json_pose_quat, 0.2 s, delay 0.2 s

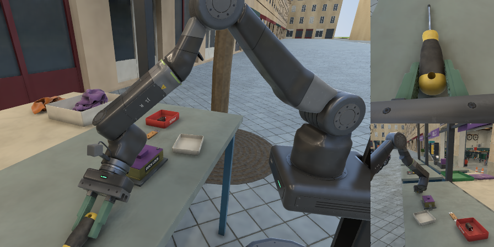R 628 345 24, 13 81 -57, 99 -16 0, 32. Base. Camera 364 643 404, 16 -91 -38, -99 -17 0
{"arm": {"position": [0.628, 0.345, 0.024], "rotation": [0.301, -0.674, -0.576, -0.353], "gripper": 0.032}, "base": [0.000, 0.000, 0.000]}

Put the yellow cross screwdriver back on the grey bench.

{"arm": {"position": [0.627, 0.343, 0.014], "rotation": [0.298, -0.675, -0.576, -0.351], "gripper": 0.055}}
